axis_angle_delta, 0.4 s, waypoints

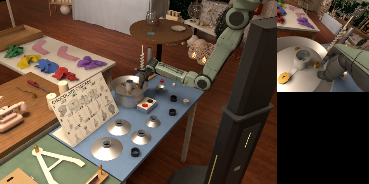R 589 236 123, 7 16 -98, 92 -40 0, 16, tips 20 31 149, 20 80 150, 8 52 89, -13 48 80. Base. Camera -770 996 1113, 73 -40 -56, -46 -89 3

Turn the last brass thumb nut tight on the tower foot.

position: 2.3 1.4 -0.1; rotation: -0.60 0.75 -0.27 0.2; gripper: 1.5; thumb: 0.1 0.1 0.0; index: 0.0 0.1 0.0; middle: 0.0 0.0 0.0; ring: 0.0 0.0 0.0
base: 0.1 0.0 0.0
